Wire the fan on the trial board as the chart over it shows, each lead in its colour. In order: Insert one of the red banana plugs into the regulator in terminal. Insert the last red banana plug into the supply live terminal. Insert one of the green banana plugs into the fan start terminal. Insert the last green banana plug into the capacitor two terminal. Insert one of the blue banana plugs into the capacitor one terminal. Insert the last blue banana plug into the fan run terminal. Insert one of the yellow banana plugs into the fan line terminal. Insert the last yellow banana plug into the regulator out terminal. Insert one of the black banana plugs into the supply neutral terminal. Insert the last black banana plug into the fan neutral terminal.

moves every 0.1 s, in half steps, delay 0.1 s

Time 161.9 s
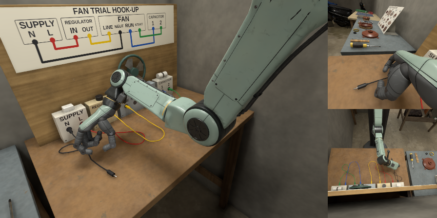C529 R439603363513591461403503476018t523530628i523582630m508553590r487548579e523557338

R513506487499464502500
R511508488499470502500
R508510491499478502500
R505512496499486502500
R503512499
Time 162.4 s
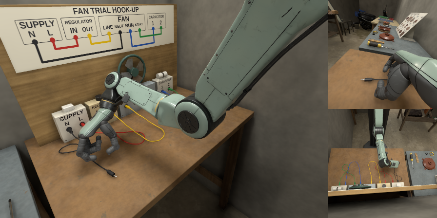C529 R443605360521591465415500448018t523530628i523582630m508553590r487548579e518554342

R501508498
R501504498
hold
R500500500
R501502498
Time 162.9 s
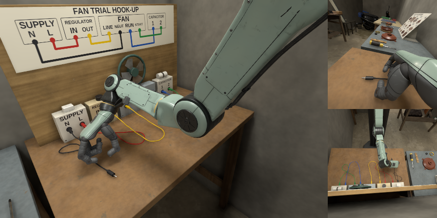C529 R443607360522591466416500446018t523530628i523582630m508553590r487548579e517554342

R510512485
R521522469500502500500
R527522460
R526518462500502500500
R517522475
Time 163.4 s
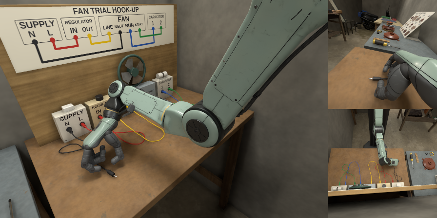C529 R448611353522591465415500447018t523530628i523582630m508553590r487548579e522557337

R507526490
R500522500
R500514500
R500506500
Rt500501500i500497500m500500499
